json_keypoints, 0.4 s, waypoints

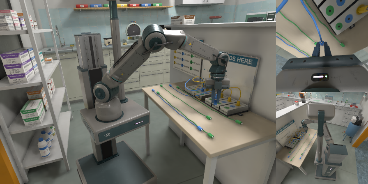R 412 474 798, 6 -2 -100, 75 66 3, 14. Base. Camera 884 -295 1193, -79 48 -37, 53 84 -5
{"arm": {"points": [405.0, 476.0, 917.4, 399.9, 462.4, 797.1, 425.1, 484.8, 798.3]}, "base": [0.0, 0.0, 0.000]}

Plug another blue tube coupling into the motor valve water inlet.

{"arm": {"points": [413.0, 471.7, 917.4, 392.8, 501.1, 802.4, 410.7, 510.0, 803.2]}, "base": [0.0, 0.1, 0.000]}
